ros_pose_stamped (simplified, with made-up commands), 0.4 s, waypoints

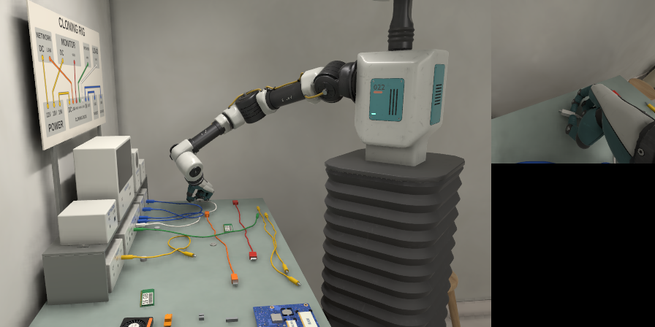R 122 -694 16, 1 -43 -90, -100 1 -1, 0, tips 18 37 106, 21 55 107, 7 45 63, -10 42 56, -22 41 51. Base. Camera 1101 370 470, -75 -62 -21, -64 77 0
pose: {position: {x: 0.1220, y: -0.6940, z: 0.0159}, orientation: {x: 0.686, y: -0.694, z: 0.158, w: 0.151}}
gripper: {position: 0.0000}
thumb: {thumb_x: 0.0180, thumb_y: 0.0367, thumb_z: 0.1059}
index: {index_x: 0.0214, index_y: 0.0547, index_z: 0.1074}
middle: {middle_x: 0.0067, middle_y: 0.0447, middle_z: 0.0627}
ring: {ring_x: -0.0103, ring_y: 0.0423, ring_z: 0.0559}
little: {little_x: -0.0218, little_y: 0.0414, little_z: 0.0513}
base: {forward: 0.0000, left: 0.0000, turn_left: 0.000}

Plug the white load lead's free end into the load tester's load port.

pose: {position: {x: 0.1044, y: -0.6844, z: 0.0178}, orientation: {x: 0.653, y: -0.726, z: 0.147, w: 0.160}}
thumb: {thumb_x: 0.0192, thumb_y: 0.0474, thumb_z: 0.1000}
index: {index_x: 0.0208, index_y: 0.0452, index_z: 0.1018}
ring: {ring_x: -0.0106, ring_y: 0.0425, ring_z: 0.0556}
little: {little_x: -0.0214, little_y: 0.0414, little_z: 0.0513}
base: {forward: 0.0001, left: -0.0001, turn_left: 0.000}
